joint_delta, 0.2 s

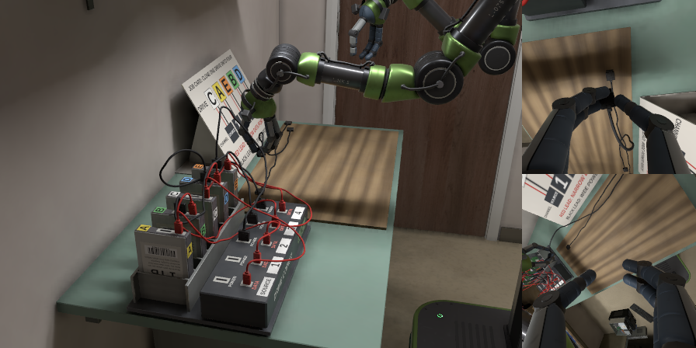R joints -5 -3 135 41 -84 143, 472 -79 312, 25 27 -93, -52 -77 -36, 37, tips 0 -27 145, 12 27 146, -12 27 146. L joints 5 24 76 13 -62 161, 675 249 136, -1 -2 -100, 98 -20 -1, 12, tips 0 16 145, 12 -8 146, -12 -17 146. Torso joints 777. Base. Camera 310 1529 690, 25 -87 -43, -96 -27 -2

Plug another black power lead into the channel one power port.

R448506494463525530489t500509498i500493499m500493499 L504432629637445483488t500494498i500500500m500512496 B500500500
